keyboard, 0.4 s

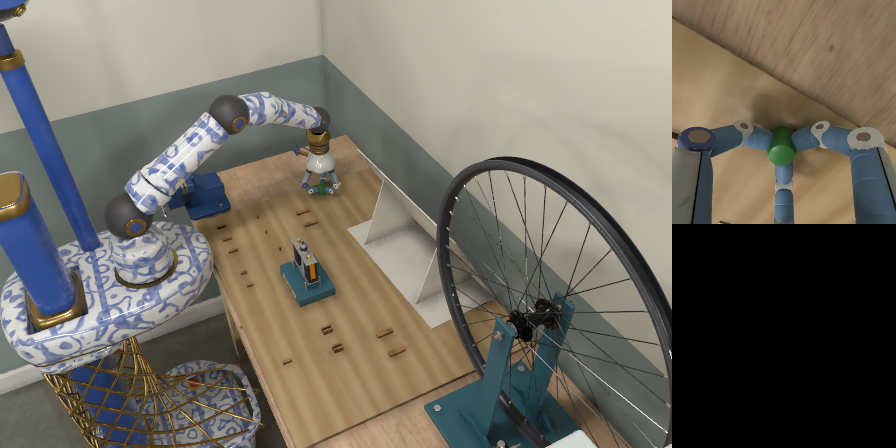R -90 1116 1431, 0 100 -1, 91 1 42, 21, tips 0 -20 131, 15 8 132, -16 9 131. Base. Camera 1140, -3 66 75, 100 4 0

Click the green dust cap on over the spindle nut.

> a2 r40 s27 x15
